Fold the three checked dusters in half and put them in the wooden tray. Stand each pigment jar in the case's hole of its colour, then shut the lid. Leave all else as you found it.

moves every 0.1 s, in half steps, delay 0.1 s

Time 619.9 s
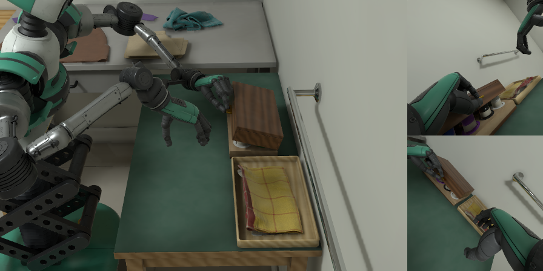C535 R487680510500600500596500527063t515508624i521586625m504586625r487587622l473589609e404651445 L515698575551552432454584530000t520461624i517446625m507455563r490457556l478458551e430670677

L500524504507502496500
L503524505507502496500
L503522505508502493500
L503520505506500494500
L505514504504500495500
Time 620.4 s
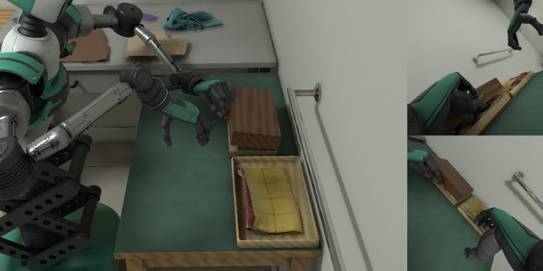C535 R487680510500600500596500527063t515508624i521586625m504586625r487587622l473589609e404651445 L514702575553553434459584535000t520461624i517446625m507455563r490457556l478458551e430671677

L507510505502500499500
hold
hold
L507508505503498498500
L506512506504500495500
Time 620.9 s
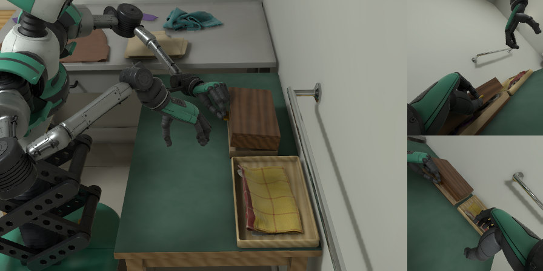C535 R487680510500600500596500527063t515508624i521586625m504586625r487587622l473589609e404651445 L513703575553553434460584536000t520462624i517446625m507455563r490457556l478458551e430671677

L506516506504500495500
L505516504504500495500
L505514504505500497500
L507512505505500497500
L507510505504500495500
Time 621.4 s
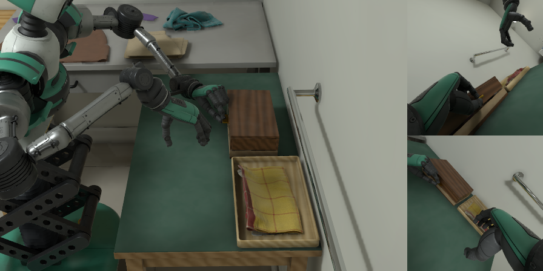C535 R487680510500600500596500527063t515508624i521586625m504586625r487587622l473589609e404651445 L513706575554554435464584539000t520462624i517446625m507455563r490457556l478458551e430672677

L507510505
L507510505502498496500
hold
hold
hold
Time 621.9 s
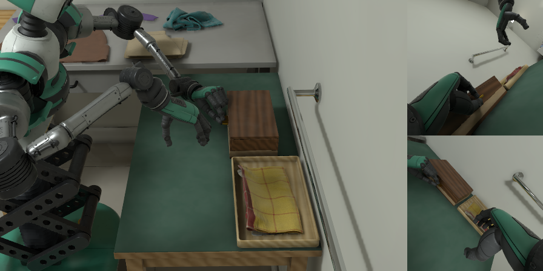C535 R487680510500600500596500527063t515508624i521586625m504586625r487587622l473589609e404651445 L513707575556553436466585541000t520462624i517446625m507455563r490457556l478458551e430673676

Lt496496499i500503499
L507504505t500499500i500501500
L506502506t500501500i500499500
L503502505t499500500
L497500502t498501500
L489500502t498499499
L483498503t498505499i500496499m500500501
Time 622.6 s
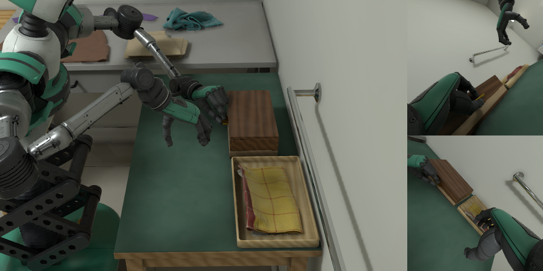C535 R488680510500600500596500527063t515508624i521586625m504586625r487587622l473589609e405651445 L512707576557553437466585541000t520463625i517443625m507455563r490457556l478458551e429673677

L479496503t497503500i499497500m500500502r500501502l500501501
L481492504t497508500i498491500
L483490503501500502500t497504501i499495501m500502505r500503504l501502505e493490511
L480486505t497509500i499491500m500501504r500503504
L475482505501502502500t498503500i500497500m500501507r500501506l500501503
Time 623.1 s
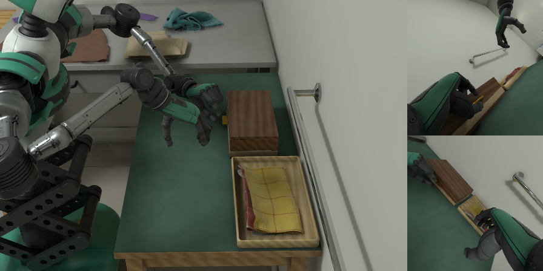C535 R488680510500600500596500527063t515508624i521586625m504586625r487587622l473589609e405651445 L507705577556554437465584541010t517471625i516435625m507456568r490460560l478460555e426671680

L476478507501502502500t499507500i500493500r500500505l501501503
L478474506504500502500t499502500i499498500m500500505
L478472506t500507500i500493500r500500502l501501502
L480472505504500502500t500503500i500498500l500500502
L482472506t500507500i500493500r500500501
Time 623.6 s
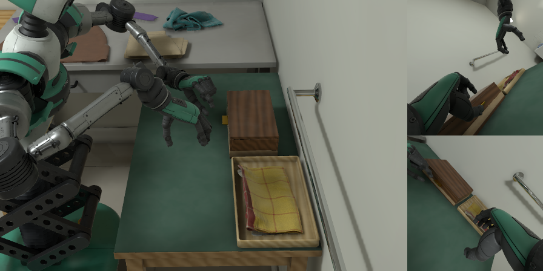C535 R487680510500600500596500527063t515508624i521586625m504586625r487587622l473589609e405651445 L501699579555557439464582544022t515478624i515427625m507456574r490460565l479462558e422669685

L483470507502500503500t500503500i500498500
L485468506502500503500t500507500i500493500
L485466506504500502500t500502500i500498500
L487464505504502502500t500507500i500493500
L490466506505502504500t500502500i500498500
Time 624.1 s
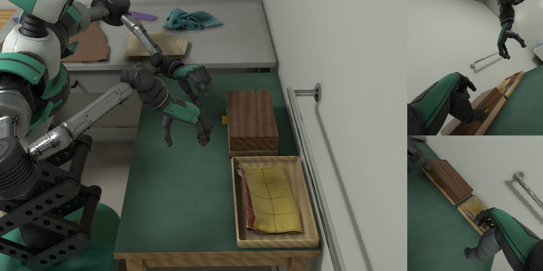C535 R487680510500600500596500527063t515508624i521586625m504586625r487587622l473589609e405651445 L497691581553560440462580546031t515484624i515421625m507456574r490460566l479461559e418664688

L494472506t500507500i500493500
L495480503t500511500i500490500
L498490501501500502500t500516500i500485500
Lt500518500i500484500
Li500489500
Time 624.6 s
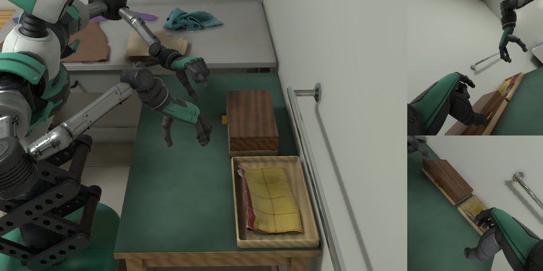C535 R487680510500600500596500527063t515508624i521586625m504586625r487587622l473589609e405651445 L496686581552562441460579547057t515502625i515404625m507456574r490460566l479461559e417660689

hold
Li500499500
hold
hold
hold
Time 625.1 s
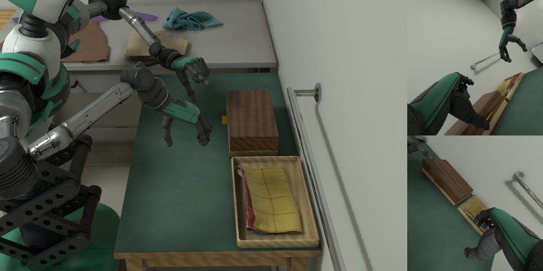C535 R487680510500600500596500527063t515508624i521586625m504586625r487587622l473589609e405651445 L496686581552562441460579547066t515508624i515399625m507456574r490460566l479461559e417660689

hold
hold
hold
hold
hold
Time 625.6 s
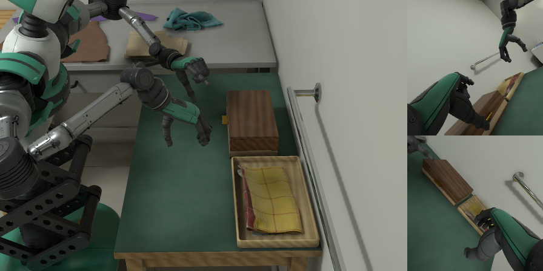C535 R487680510500600500596500527063t515508624i521586625m504586625r487587622l473589609e405651445 L496687581552562441460579547066t515508624i515399625m507456574r490460566l479461559e417660689

done
